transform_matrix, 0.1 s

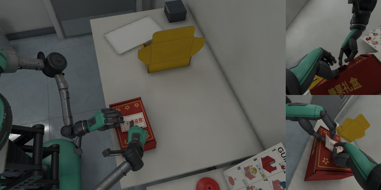R 591 -73 845, 5 23 -97, 24 94 23, 0, tips 32 78 95, 29 115 119, 5 40 64, -9 38 59, -22 37 55. L 540 -6 884, 89 7 -45, -44 -4 -89, 20, tips 15 -26 125, 21 -62 125, 4 -62 125, -12 -62 122, -27 -64 109. Base. Camera 556 -491 1842, 9 53 -84, 98 -18 0
right matrix: -0.970 0.238 0.052 0.591 0.244 0.942 0.229 -0.073 0.005 0.234 -0.972 0.845; gripper: 0.000; thumb: 0.032 0.078 0.095; index: 0.029 0.115 0.119; middle: 0.005 0.040 0.064; ring: -0.009 0.038 0.059; little: -0.022 0.037 0.055
left matrix: 0.086 -0.445 0.891 0.540 -0.996 -0.043 0.075 -0.006 0.005 -0.895 -0.447 0.884; gripper: 0.020; thumb: 0.015 -0.026 0.125; index: 0.021 -0.062 0.125; middle: 0.004 -0.062 0.125; ring: -0.012 -0.062 0.122; little: -0.027 -0.064 0.109
base: 0.000 0.000 0.000

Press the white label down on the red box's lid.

right matrix: -0.970 0.240 0.038 0.589 0.243 0.956 0.166 -0.078 0.003 0.170 -0.985 0.828; index: 0.025 0.086 0.127; middle: 0.005 0.041 0.064; little: -0.021 0.037 0.054
left matrix: 0.085 -0.449 0.890 0.536 -0.996 -0.042 0.074 -0.008 0.004 -0.893 -0.450 0.885; gripper: 0.018; thumb: 0.014 -0.029 0.124
